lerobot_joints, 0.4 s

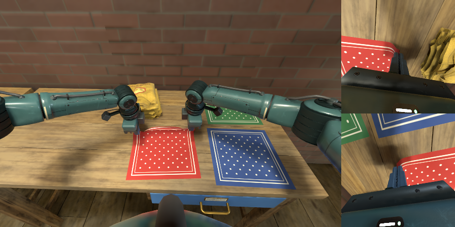R joints 77 20 -92 74 71 -76 -33, 563 -88 876, 17 -1 -98, -98 0 -17, 2. L joints 82 30 -101 83 75 -68 -33, 546 143 872, 18 -1 -98, 98 -1 18, 2. Torso joints 427. Base. Head 0 42. Camera 113 0 1362, 74 0 -67, 0 -100 0
{"right_j1.pos": 76.7, "right_j2.pos": 19.8, "right_j3.pos": -91.6, "right_j4.pos": 73.5, "right_j5.pos": 70.7, "right_j6.pos": -75.6, "right_j7.pos": -33.2, "right_grip.pos": 2, "left_j1.pos": 81.7, "left_j2.pos": 30.3, "left_j3.pos": -100.7, "left_j4.pos": 83.4, "left_j5.pos": 75.4, "left_j6.pos": -68.1, "left_j7.pos": -33.1, "left_grip.pos": 2, "t1.pos": 427.3, "forward.pos": 0.0, "left.pos": 0.0, "turn_left.pos": 0.0, "pan.pos": 0.1, "tilt.pos": 42.0}

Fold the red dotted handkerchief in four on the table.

{"right_j1.pos": 78.5, "right_j2.pos": 25.4, "right_j3.pos": -92.1, "right_j4.pos": 88.6, "right_j5.pos": 64.7, "right_j6.pos": -76.7, "right_j7.pos": -23.1, "right_grip.pos": 0, "left_j1.pos": 83.7, "left_j2.pos": 35.3, "left_j3.pos": -101.4, "left_j4.pos": 95.9, "left_j5.pos": 67.9, "left_j6.pos": -68.1, "left_j7.pos": -23.8, "left_grip.pos": 0, "t1.pos": 427.3, "forward.pos": 0.1, "left.pos": 0.0, "turn_left.pos": 0.0, "pan.pos": 0.1, "tilt.pos": 42.2}
